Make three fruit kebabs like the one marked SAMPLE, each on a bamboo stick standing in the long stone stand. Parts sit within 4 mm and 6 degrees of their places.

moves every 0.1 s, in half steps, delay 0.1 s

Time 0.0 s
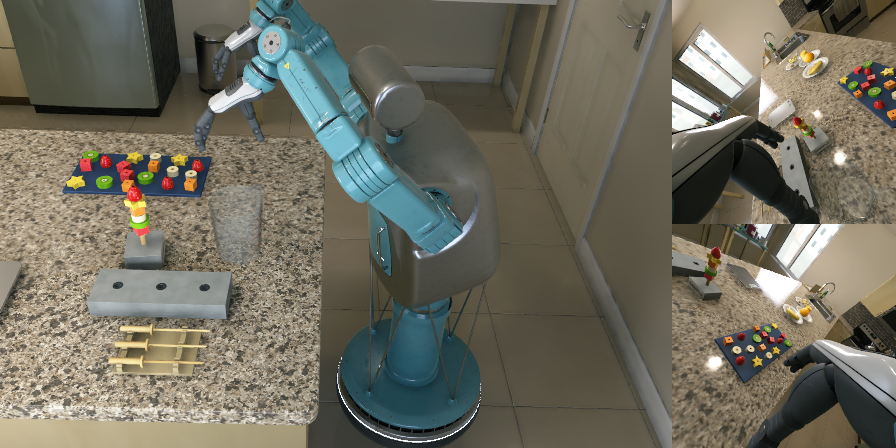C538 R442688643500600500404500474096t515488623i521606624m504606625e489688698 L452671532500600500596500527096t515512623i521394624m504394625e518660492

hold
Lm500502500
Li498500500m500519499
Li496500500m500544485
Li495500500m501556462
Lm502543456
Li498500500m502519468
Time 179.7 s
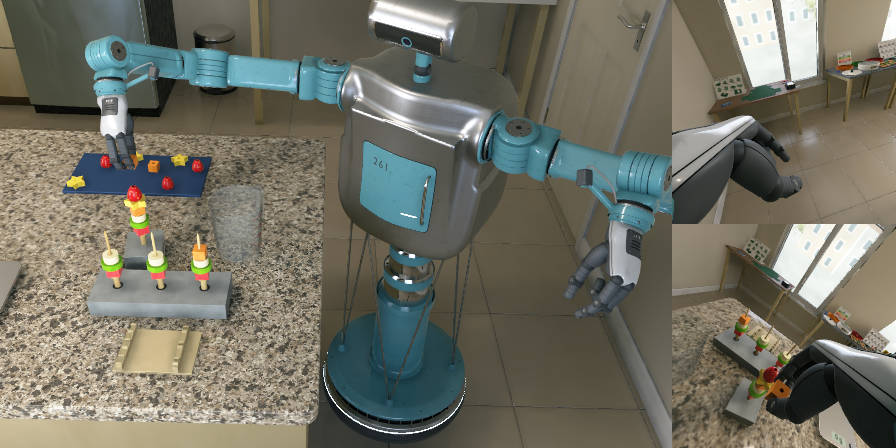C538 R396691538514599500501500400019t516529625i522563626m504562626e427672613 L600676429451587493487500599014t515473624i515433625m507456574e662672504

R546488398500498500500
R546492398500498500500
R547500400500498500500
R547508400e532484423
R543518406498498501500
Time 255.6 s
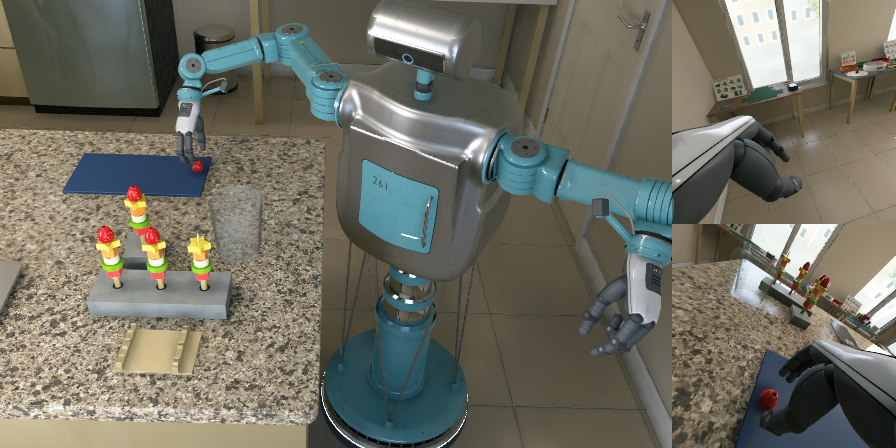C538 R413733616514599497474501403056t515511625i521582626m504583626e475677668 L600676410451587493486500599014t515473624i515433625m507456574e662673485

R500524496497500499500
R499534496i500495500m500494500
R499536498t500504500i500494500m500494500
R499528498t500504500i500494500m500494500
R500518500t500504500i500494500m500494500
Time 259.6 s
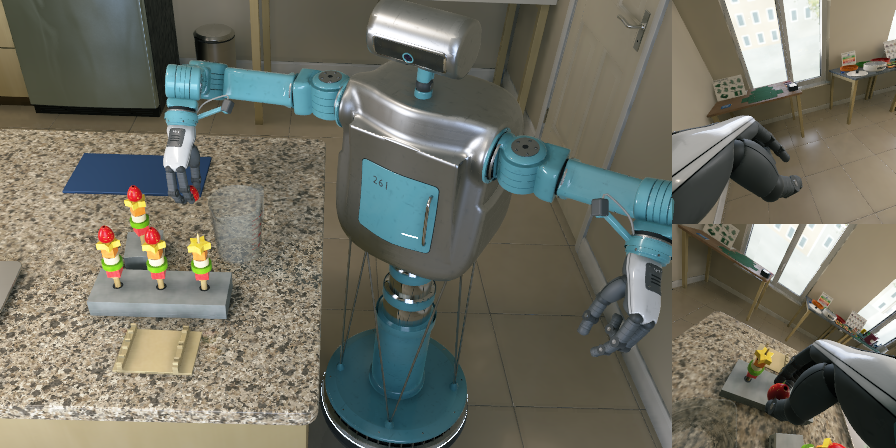C538 R433695515514599496475500403022t515526625i521562626m504563625e426677609 L600676410451587493486500599014t515473624i515433625m507456574e662672485

R521490400
R519502411
R513510435
R507512467
R501510491
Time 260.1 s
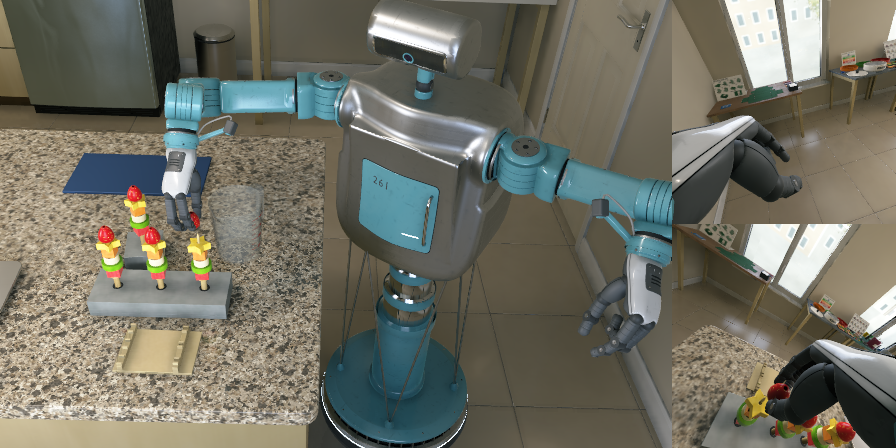C538 R437694493514599496475500403022t516526625i521562626m504563625e426676585 L600676410451587493486500599014t515473624i515433625m507456574e662672485

R500506500
hold
hold
R500500500
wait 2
R508504503
R515508505503500501500
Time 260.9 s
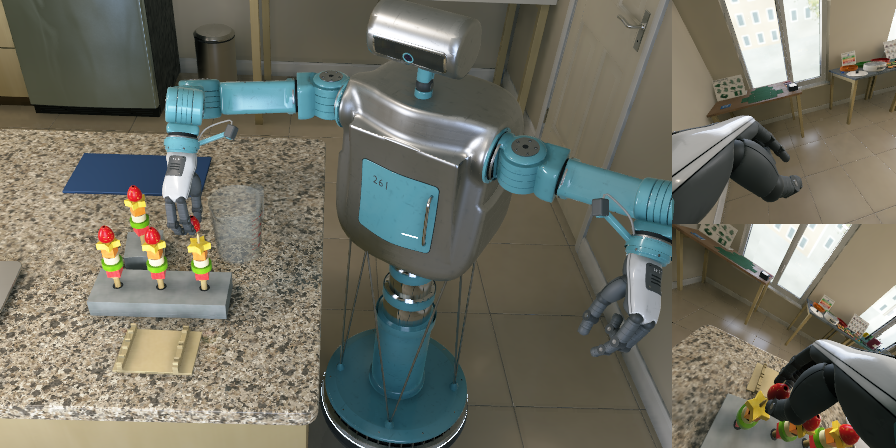C538 R437695493514599496475499403022t516526625i521562626m504563625e426677584 L600676410451587493486500599014t515473624i515433625m507456574e662672485

R512512504
R505514502
R500514500
R498512501
hold
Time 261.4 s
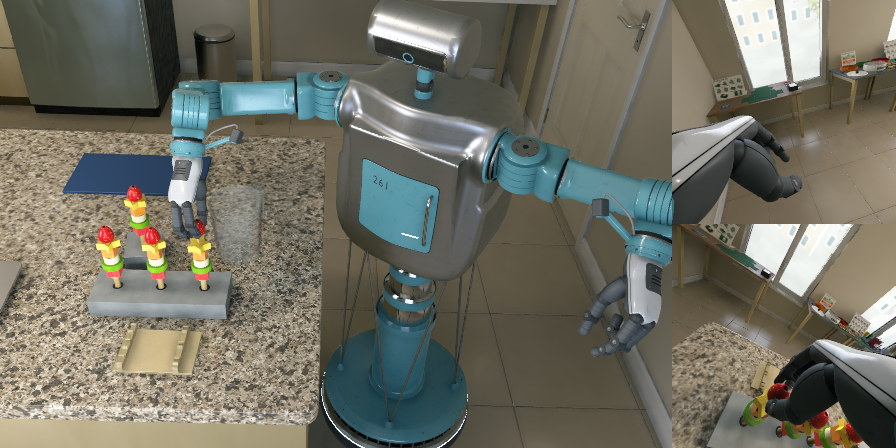C538 R439698493513599497475500403022t516526625i521562626m504563625e426678585 L600676410451587493486500599014t515473624i515433625m507456574e662672485

R500502500
hold
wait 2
R500512500
R500522500
R500524500
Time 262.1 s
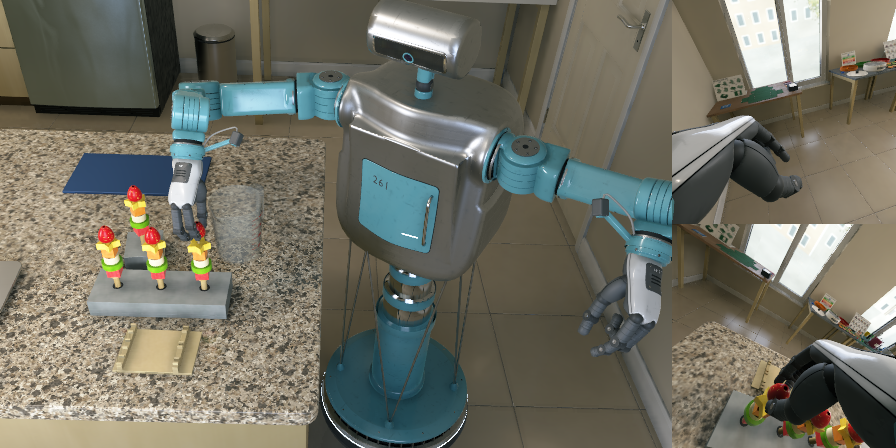C538 R439700493513599497475500403022t516526625i521562626m504563625e426678585 L600676410451587493486500599014t515473624i515433625m507456574e662672485

R500516500
hold
R500502500
hold
hold
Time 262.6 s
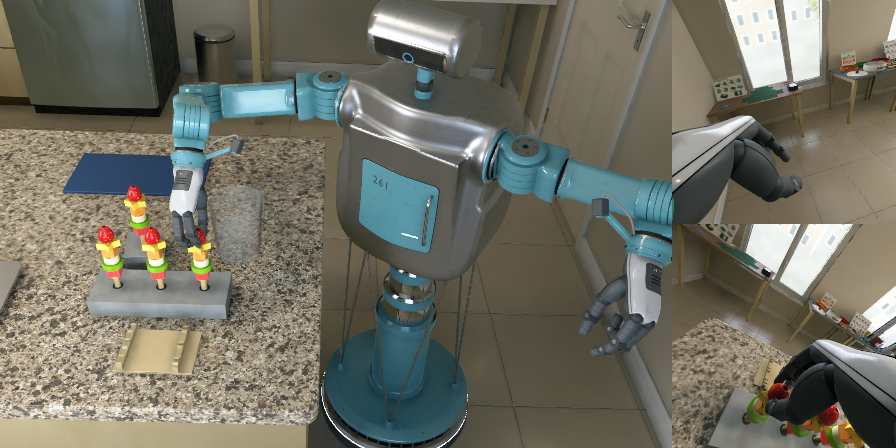C538 R439703493513599497475500403022t516526625i521562626m504563625e426680586 L600676410451587493486500599014t515473624i515433625m507456574e662672485

Rt501504499i500497499m500499500
R500498500t499500500i500499500m500499500
Rt500499500i500501500m500501500
R500492500t500499500i500502500m500502500
R501470502t500498500i500503500m500503500
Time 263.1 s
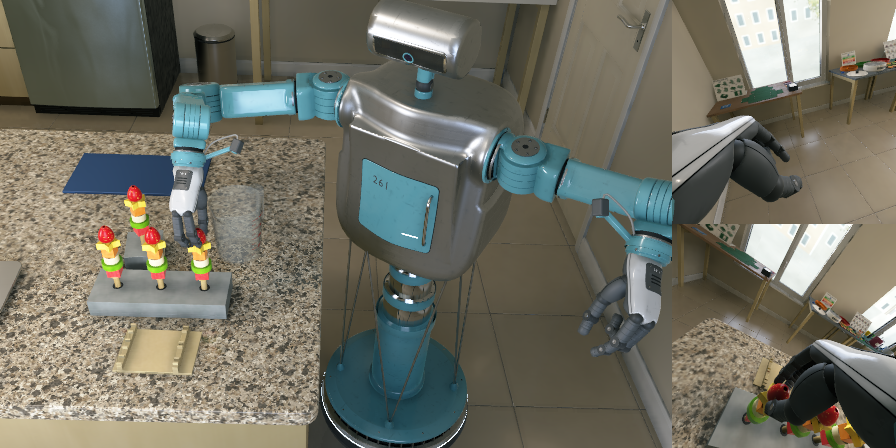C538 R439703493513599497475500403024t515525625i521563626m504564626e426680586 L600676410451587493486500599014t515473624i515433625m507456574e662672485

R505446509t500497500i500503500m500503500
R519436533t500493500i500510500m500508500
R537438561t500489500i500514500m500513500e496470538
R547450583t500489499i500514499m500514499e495474558
R550466590t500493499
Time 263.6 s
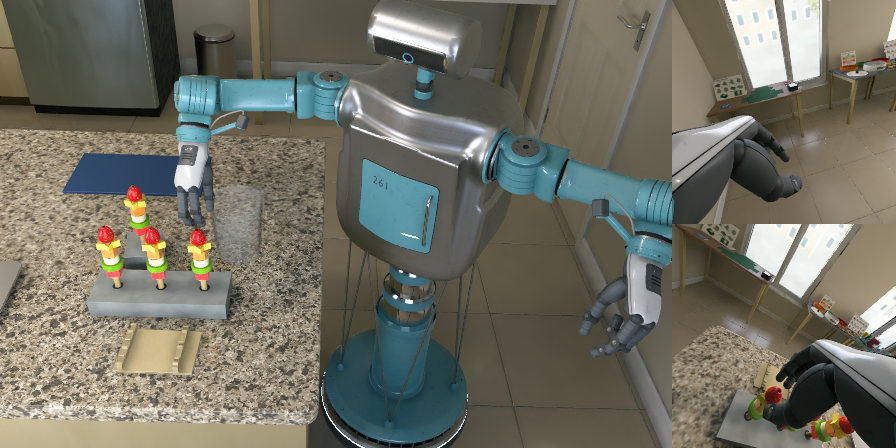C538 R443691500513599497475500403040t515518625i521573626m504573626e426675589 L600676410451587493486500599014t515473624i515433625m507456574e662672485

R545482577i500504500m500504500
R533490558
R519496533
hold
hold
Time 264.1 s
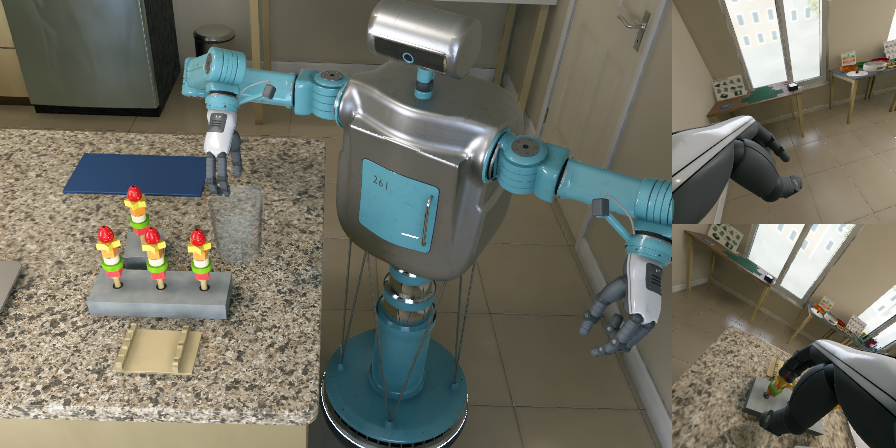C538 R453685517513599496475500403055t515511624i521582626m504582626e426672601 L600676410451587493486500599014t515473624i515433625m507456574e662672485

hold
hold
hold
hold
hold
